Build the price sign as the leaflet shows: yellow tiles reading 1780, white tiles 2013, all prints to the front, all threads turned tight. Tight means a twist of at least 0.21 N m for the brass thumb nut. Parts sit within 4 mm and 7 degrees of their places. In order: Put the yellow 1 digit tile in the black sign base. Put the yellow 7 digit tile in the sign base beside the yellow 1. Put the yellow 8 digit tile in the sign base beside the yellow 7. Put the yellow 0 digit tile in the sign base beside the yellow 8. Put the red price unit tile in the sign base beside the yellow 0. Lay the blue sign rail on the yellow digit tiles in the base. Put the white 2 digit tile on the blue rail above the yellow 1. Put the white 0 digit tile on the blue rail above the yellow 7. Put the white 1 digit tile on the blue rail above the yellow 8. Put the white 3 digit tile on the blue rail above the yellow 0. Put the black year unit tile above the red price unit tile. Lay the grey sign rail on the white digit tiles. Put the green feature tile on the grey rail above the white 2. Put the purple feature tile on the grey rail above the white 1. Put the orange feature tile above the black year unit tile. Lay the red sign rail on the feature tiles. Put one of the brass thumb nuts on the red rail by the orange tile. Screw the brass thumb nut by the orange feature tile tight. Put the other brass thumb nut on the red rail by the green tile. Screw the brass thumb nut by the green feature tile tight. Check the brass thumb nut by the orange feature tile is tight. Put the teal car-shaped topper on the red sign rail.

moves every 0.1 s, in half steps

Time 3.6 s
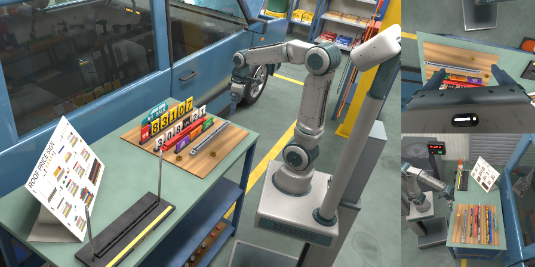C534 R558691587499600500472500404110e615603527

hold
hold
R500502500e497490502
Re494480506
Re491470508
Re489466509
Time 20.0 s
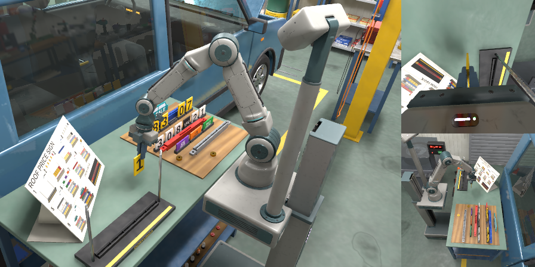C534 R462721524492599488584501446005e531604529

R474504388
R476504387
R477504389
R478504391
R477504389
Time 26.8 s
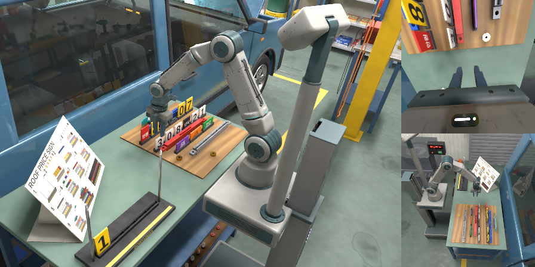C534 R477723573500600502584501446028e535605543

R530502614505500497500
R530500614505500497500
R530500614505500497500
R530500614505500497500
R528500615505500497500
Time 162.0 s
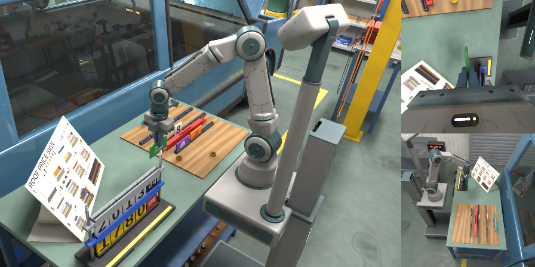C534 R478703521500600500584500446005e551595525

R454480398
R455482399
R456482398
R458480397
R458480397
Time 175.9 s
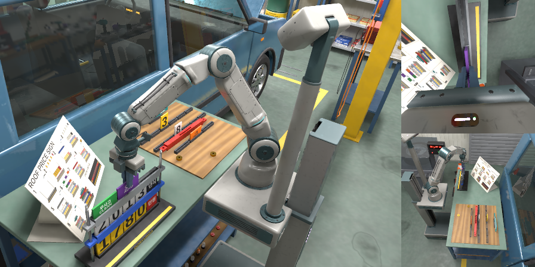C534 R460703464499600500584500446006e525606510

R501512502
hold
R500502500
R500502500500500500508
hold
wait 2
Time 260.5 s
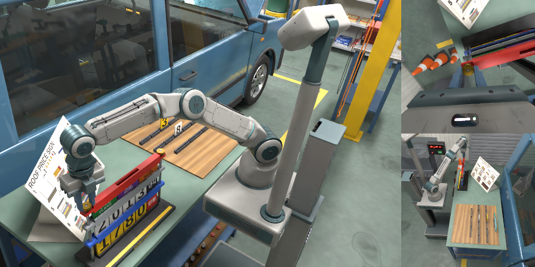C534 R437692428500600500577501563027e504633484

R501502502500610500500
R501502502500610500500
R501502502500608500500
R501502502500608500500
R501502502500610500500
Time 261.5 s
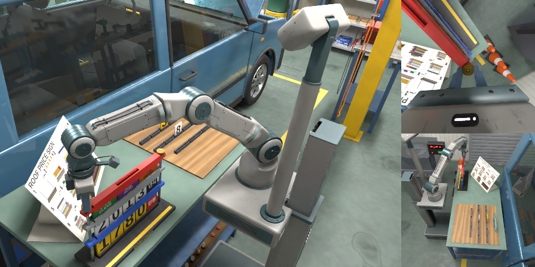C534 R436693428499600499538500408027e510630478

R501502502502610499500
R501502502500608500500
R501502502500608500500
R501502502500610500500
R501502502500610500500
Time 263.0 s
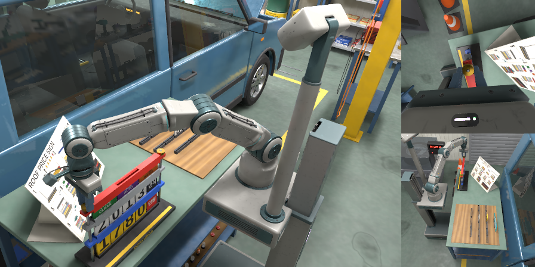C534 R437693428500600500423500564027e515631467

hold
R501500502500500500510
hold
hold
R500500500
R500500500500476500500
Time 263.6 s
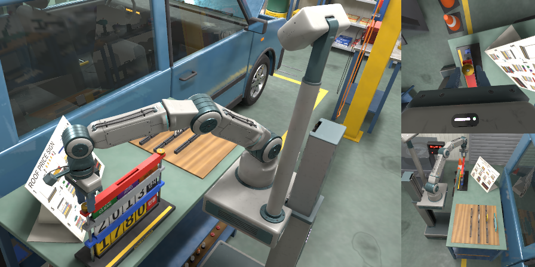C534 R437693428500600500423500564037e515631467

R500500500500434500500
R500500500500404500500
R500500500500392500500
R500498500500390500500
R500498500500390500500
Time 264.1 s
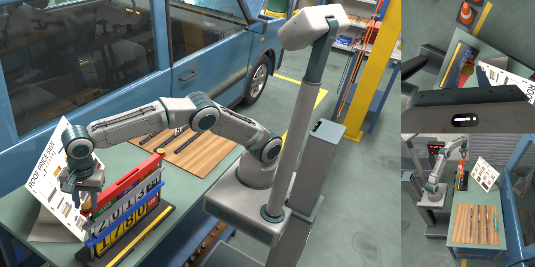C534 R436693428500600500400500490037e514630470

R501500502500390500500
R501500502500390500500
R500498500499392498500
R500498500499392498500
R500500500500390500500
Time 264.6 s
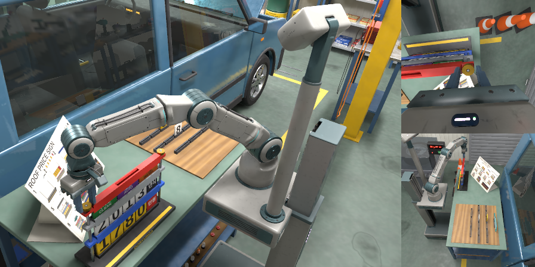C534 R436693428500600500453500412037e511630474

R501500502500390500500
R501500502500390500500
R500500500500390500500
R500500500500392500500
R502500499500392500500
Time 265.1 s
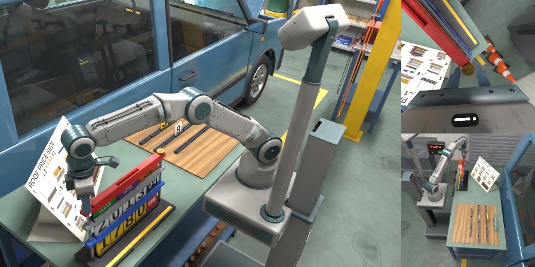C534 R436693428499600500547500412037e509630478

R501500502500390500500
R500500500500390500500
R500500500500390500500
R500500500500390500500
R501500502500392500500
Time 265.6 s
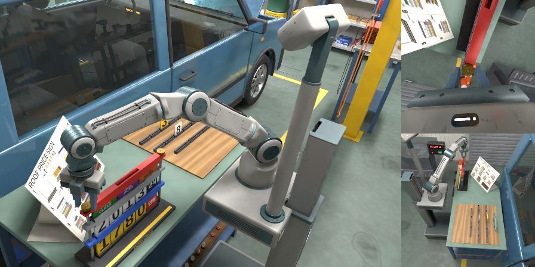C534 R437693428499600499600501491037e507631482

R500498500500392500500
R500498500500390500500
R500500500500390500500
R501500502500390500500
R501500502500392500500
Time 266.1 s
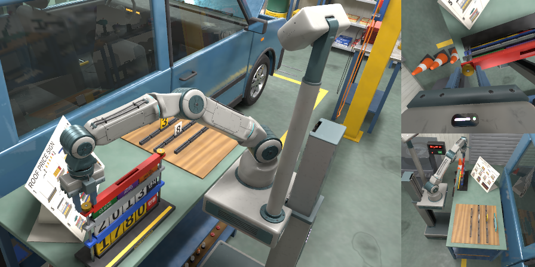C534 R436693428500600499563501577037e504633485

R502500499500392500500
R500500500500390500500
R500498500500414500500
R500500500500456500500
hold
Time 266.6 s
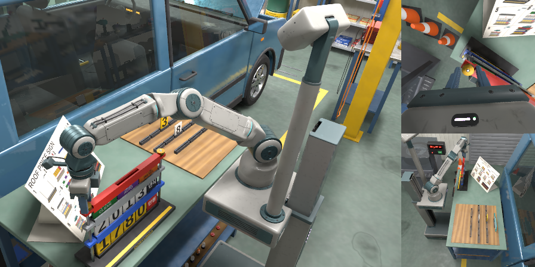C534 R437693428500600500491500600037e502635487

hold
R501498502500500500463
hold
hold
hold
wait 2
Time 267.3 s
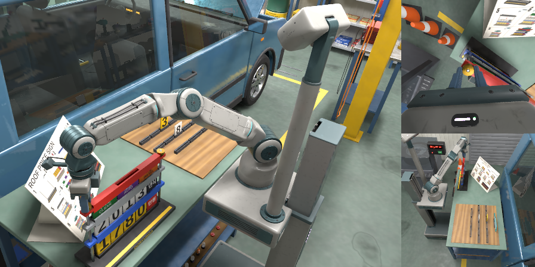C534 R437693428500600500490500599027e502635487

R500500500500544500500
R500500500500588500500
R500500500500608500500
R500500500500608500500
R501500502500610500500
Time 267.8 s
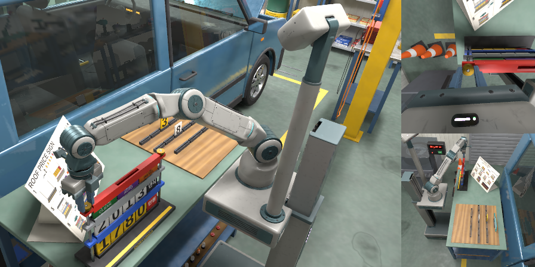C534 R437693428500600499555501583027e504633485

R501500502500610500500
R501500502500610500500
R501500502500610500500
R501500502500610500500
R501500502502610499500e506498490
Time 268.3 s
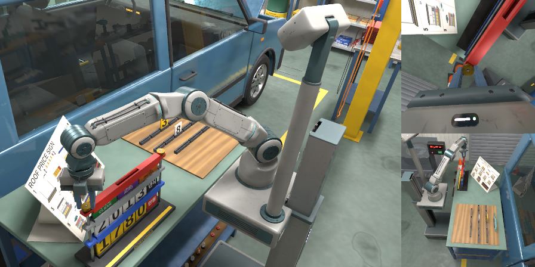C534 R437693428500600499600500500027e507631482

R501500502502610499500
R501500502500608500500
R501500502500608500500
R501500502502610499500
R501500502502610499500
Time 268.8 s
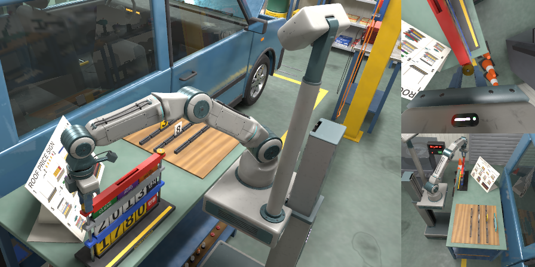C534 R436693428499600499556500417027e509630479

R501500502500610500500
R501500502501610502500
R501500502501610502500
R501500502500610500500
R501500502500610500500
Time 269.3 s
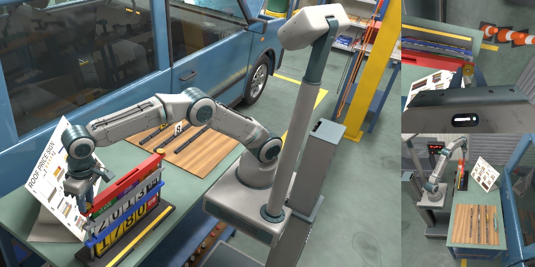C534 R436693428499600499462499408027e511630475

R501500502502608499500
R501500502500608500500
R501500502500610500500
R501500502500610500500
R501500502500610500500
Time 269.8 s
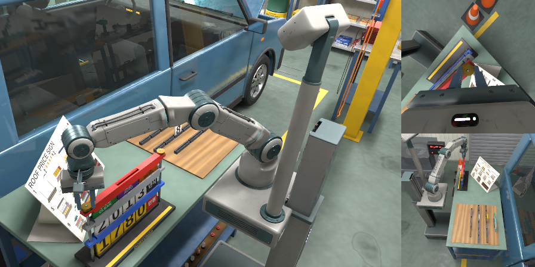C534 R437693428500600499402499480027e513630471

R501500502500610500500
R501500502500610500500
R501500502502602499500
R500500500502566499500
hold
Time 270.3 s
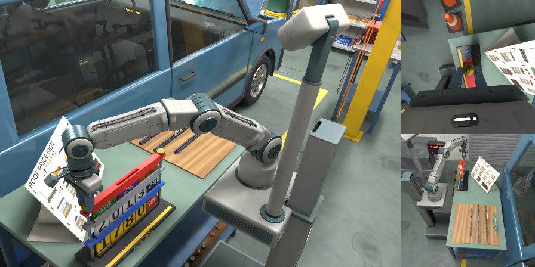C534 R437693428500600500422500562027e515631468

R500500500500504500500
hold
R501500502500500500510
hold
hold
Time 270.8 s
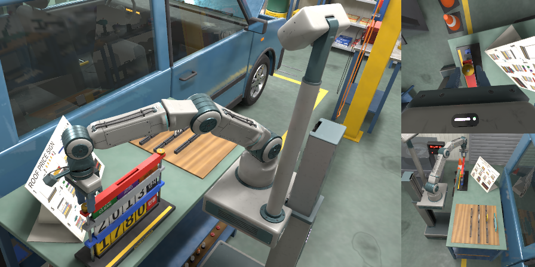C534 R437693428500600500423500564037e515631468

hold
R500500500500492500500
R500500500500456500500
R500500500500418500500
R500498500500396500500
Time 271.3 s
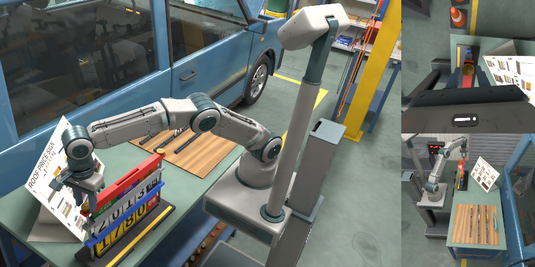C534 R437693428500600500404500529037e514631469

R500498500500390500500
R500500500500390500500
R501500502500390500500
R501500502499390498500
R501498502499390498500
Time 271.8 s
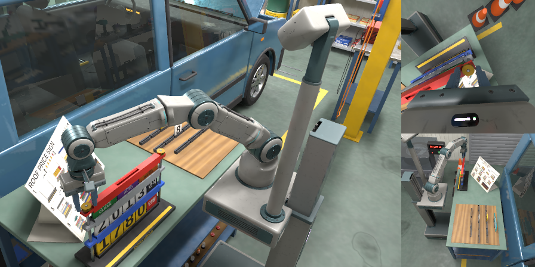C534 R437693428500600500423500436037e512630473

R500500500500392500500
R500500500500392500500
R500498500500390500500
R498498501500390500500
R501500502500390500500
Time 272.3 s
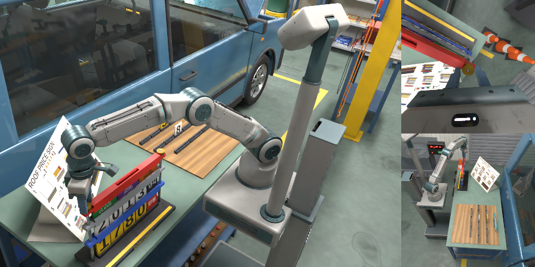C534 R436693428499600500510500401037e510630476

R501500502500392500500
R500500500500392500500
R500500500500390500500
R502500499500390500500
R501500502502390499500
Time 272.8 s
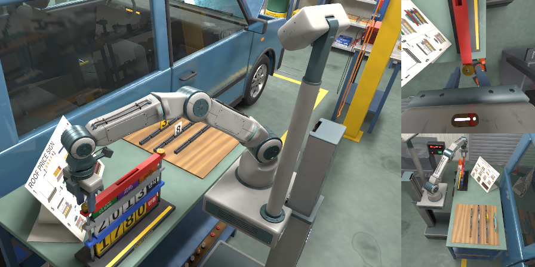C534 R437693428499600499588501453037e508630480

R501500502502390499500
R500500500500392500500
R500498500499392498500
R500498500500390500500
R500500500500390500500
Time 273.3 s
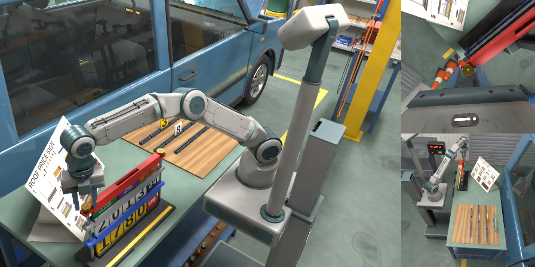C534 R436693428499600500588501547037e505632483

R502502499500390500500
R501500502500390500500
R500500500500390500500
R500498500500392500500
R500498500500398500500
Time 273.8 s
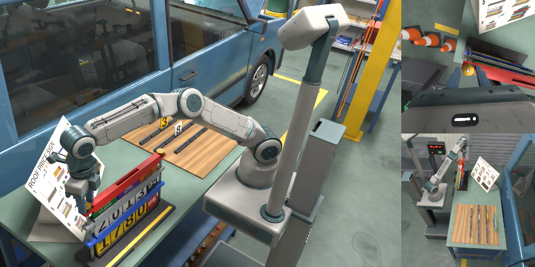C534 R437693428499600500510500599037e503634486

R501500502500434500500
hold
R500500500500496500500
R500498500500500500463
hold
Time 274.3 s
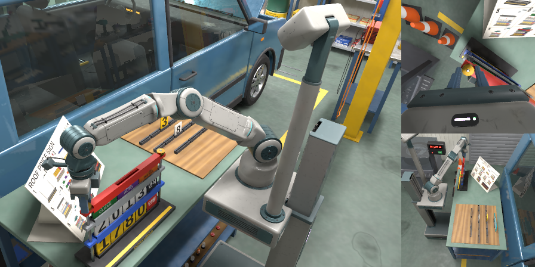C534 R437693428499600500490500599027e502635487

hold
hold
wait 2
R501500502500544500500
R501500502500588500500
R501500502500608500500
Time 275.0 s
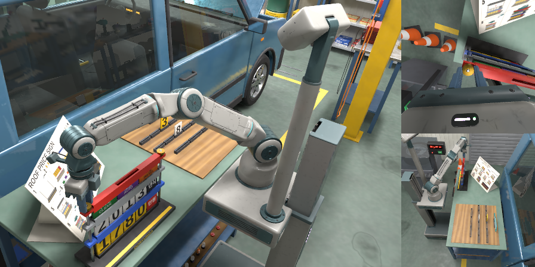C534 R437693428499600500529500596027e503634486

R501500502500608500500
R501500502500610500500
R501500502500610500500
R501500502500610500500
R501500502500610500500
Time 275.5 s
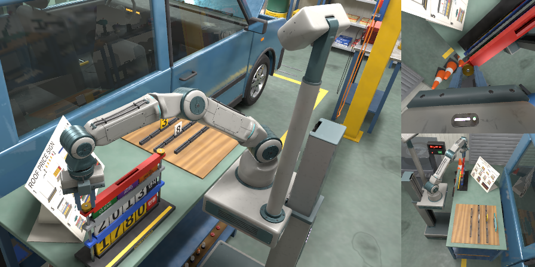C534 R437693428500600500592500538027e505632483

R501500502500610500500
R501500502500610500500
R501500502501610502500
R501500502501610502500
R501500502500608500500
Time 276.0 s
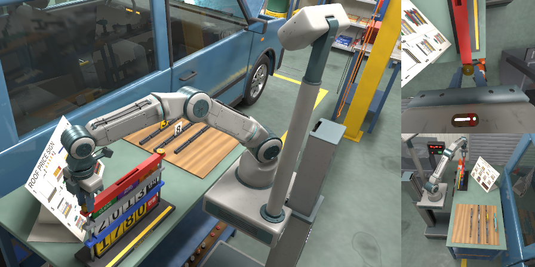C534 R437693428499600499577500436027e508630480

R501500502500608500500
R501500502502610499500
R501500502502610499500
R501500502500610500500
R501500502501610502500
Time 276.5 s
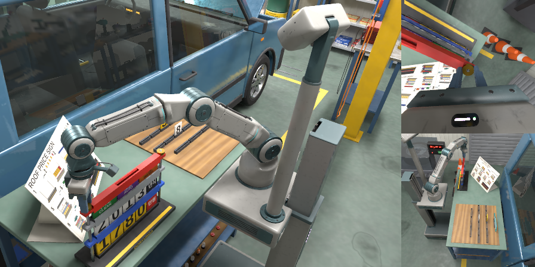C534 R437693428500600499490499400027e510630476

R501500502500610500500
R501500502500610500500
R501500502500610500500
R501500502500610500500
R501500502500610500500
